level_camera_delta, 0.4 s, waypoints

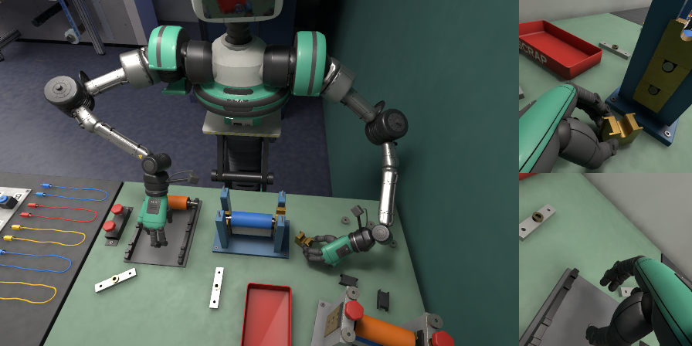R -275 749 369, -5 100 1, -9 0 -100, 59, tips 15 10 124, 24 83 126, 7 84 125, -10 40 66, -21 39 59. L 173 815 360, -54 68 49, 68 0 74, 21, tips 15 -30 123, 23 -66 125, 6 -66 124, -9 -40 58, -21 -40 53. Base. Camera 849, 1 78 62, 100 -1 0

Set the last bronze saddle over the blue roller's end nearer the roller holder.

R500500500t500500500i500500500r500500500l500500500 L496461500500506501485t503471488i498516495m500514494r499499498l500499498 B500500500
